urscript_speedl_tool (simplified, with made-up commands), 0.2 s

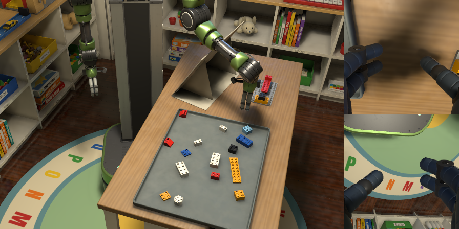R -410 1362 1764, 10 92 -37, 23 -39 -89, 45, tips 0 -32 145, 12 30 147, -12 30 147. L 348 1140 1404, 0 100 0, 35 0 94, 46, tips 0 32 145, 12 -31 147, -12 -31 147. Base. Camera 1989, 1 65 76, 100 -1 0

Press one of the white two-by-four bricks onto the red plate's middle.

right: speedl(in_tool([0.003, -0.004, -0.002, 0.00, 0.00, 0.00]), a=5)
right: rq_move(163)
right: set_thumb([0.000, 0.000, 0.000])
right: set_index([0.000, 0.000, 0.000])
right: set_middle([0.000, 0.000, 0.000])
left: speedl(in_tool([-0.001, 0.009, -0.001, 0.00, 0.00, 0.00]), a=5)
left: rq_move(162)
left: set_thumb([0.000, 0.000, 0.000])
left: set_index([0.000, 0.000, 0.000])
left: set_middle([0.000, 0.000, 0.000])
set_base([0.029, -0.011, 0.00])
